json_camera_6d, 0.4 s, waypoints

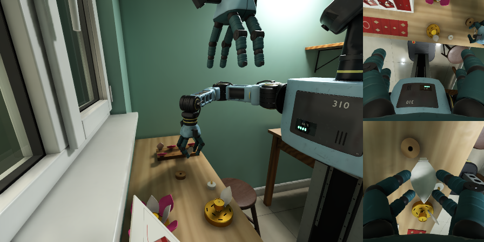R 41 139 747, 3 96 29, 91 -15 39, 37, tips 19 -26 131, 19 27 131, -19 22 130, -19 -22 130. L 110 -132 369, 3 96 29, -29 -27 92, 112, tips 19 66 131, 19 -66 131, -19 -66 131, -19 66 131. Base. Camera 498, -3 -95 -30
{"right": {"position": [0.041, 0.139, 0.747], "rotation": [-0.412, -0.256, 0.875, 0.911, -0.148, 0.386], "gripper": 0.037, "thumb": [0.019, -0.026, 0.131], "index": [0.019, 0.027, 0.131], "middle": [-0.019, 0.022, 0.130], "ring": [-0.019, -0.022, 0.130]}, "left": {"position": [0.110, -0.132, 0.369], "rotation": [-0.956, 0.111, -0.271, -0.292, -0.275, 0.916], "gripper": 0.112, "thumb": [0.019, 0.066, 0.131], "index": [0.019, -0.066, 0.131], "middle": [-0.019, -0.066, 0.131], "ring": [-0.019, 0.066, 0.131]}, "base": [0.000, 0.000, 0.000]}

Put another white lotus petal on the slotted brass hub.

{"right": {"position": [0.116, 0.181, 0.610], "rotation": [-0.564, -0.208, 0.799, 0.825, -0.198, 0.530], "gripper": 0.022, "thumb": [0.019, -0.024, 0.130], "index": [0.019, 0.023, 0.130], "middle": [-0.019, 0.022, 0.130], "ring": [-0.019, -0.022, 0.130]}, "left": {"position": [0.110, -0.132, 0.369], "rotation": [-0.956, 0.111, -0.271, -0.292, -0.275, 0.916], "gripper": 0.112, "thumb": [0.019, 0.066, 0.131], "index": [0.019, -0.066, 0.131], "middle": [-0.019, -0.066, 0.131], "ring": [-0.019, 0.066, 0.131]}, "base": [0.000, 0.000, 0.000]}
